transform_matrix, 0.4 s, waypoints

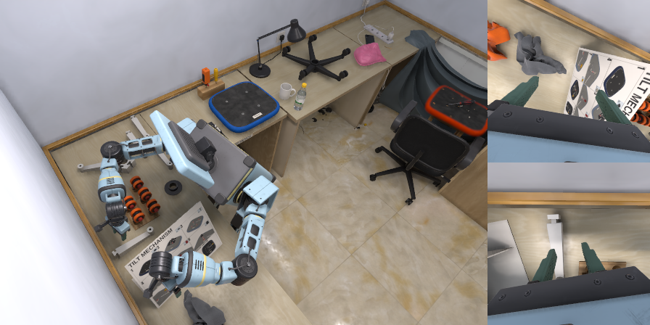R 564 -157 864, 15 -1 -99, 9 -100 2, 49. L 571 240 1051, 0 0 -100, 0 -100 0, 110. Base. Camera 704 633 2333, -48 -36 -80, -68 73 7
right matrix: 0.984 0.086 0.154 0.564 0.089 -0.996 -0.011 -0.157 0.153 0.025 -0.988 0.864; gripper: 0.049
left matrix: 1.000 0.000 0.001 0.571 0.000 -1.000 -0.002 0.240 0.001 0.002 -1.000 1.051; gripper: 0.110
base: 0.000 0.000 0.000

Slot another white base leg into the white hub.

right matrix: 0.981 -0.103 0.165 0.581 -0.101 -0.995 -0.016 -0.124 0.166 -0.001 -0.986 0.841
